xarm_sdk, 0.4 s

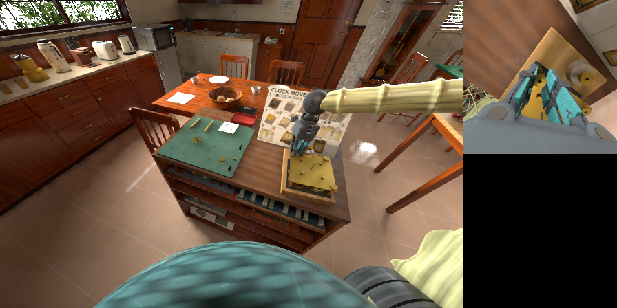R 601 -366 112, -1 0 -100, -3 -100 0, 20. Base. Camera 131 -11 605, 70 -8 -71, -11 -99 0
arm.set_servo_cartesian([601.4, -366.5, 111.6, 179.9, 0.6, -1.6])
arm.set_gripper_position(149)
base.move(0.0, 0.0, 0.0)

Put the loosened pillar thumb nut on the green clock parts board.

arm.set_servo_cartesian([602.0, -364.0, 133.1, 179.9, 0.6, -4.9])
arm.set_gripper_position(91)
